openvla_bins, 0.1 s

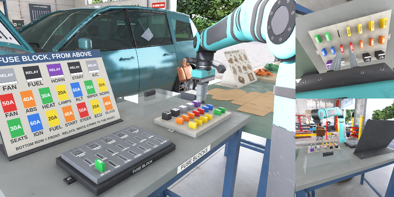R 219 -1 950, -2 96 28, -68 20 -71, 24. Camera 354, 1 -96 -28

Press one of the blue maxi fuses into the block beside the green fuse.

132 130 134 128 128 128 55
